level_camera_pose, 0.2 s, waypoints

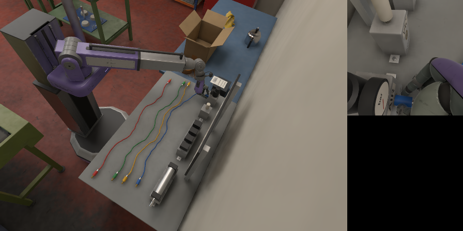R 340 1066 818, 72 70 1, -51 54 -67, 0, tips 12 41 120, 15 69 123, 7 33 70, -8 29 65, -17 31 57. Base. Camera 1126, 8 86 51, 100 -10 0
R585767454572570501449554433000t500500500i500500500m500500500r500500500l500500500 B500500500

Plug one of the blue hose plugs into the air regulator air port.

Rt500500499i501500500r500500498l501500500
